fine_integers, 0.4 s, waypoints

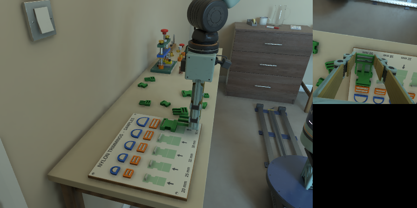R 665 460 60, 1 -1 -100, -1 100 -1, 58. Camera 605 1147 484, 24 -84 -48, -96 -28 1
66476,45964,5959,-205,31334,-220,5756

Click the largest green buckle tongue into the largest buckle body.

66216,46804,5647,-250,31373,13,4799
